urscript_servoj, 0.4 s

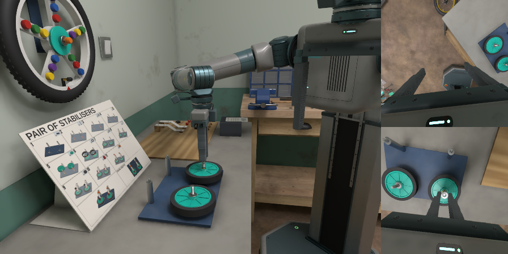R joints 75 35 -78 112 79 -97 120, 548 -142 97, 0 0 -100, -70 -72 0, 23. L joints 107 52 -89 107 104 -100 71, 562 301 304, 0 0 -100, 26 -97 0, 128. Torso joints 678. Base. Camera 978 519 442, -48 -83 -29, -86 51 -4
servoj([1.3043, 0.6085, -1.3690, 1.9600, 1.3823, -1.6953, 2.0870]) # right
rq_move(209) # right
servoj([1.8650, 0.9058, -1.5601, 1.8667, 1.8115, -1.7467, 1.2432]) # left
rq_move(0) # left
set_torso([0.678])
set_base([0.000, 0.000, 0.0000])

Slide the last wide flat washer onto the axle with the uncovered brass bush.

servoj([1.2882, 0.6082, -1.3774, 1.9548, 1.3628, -1.6825, 2.0816]) # right
rq_move(219) # right
set_base([0.000, 0.000, -0.0002])
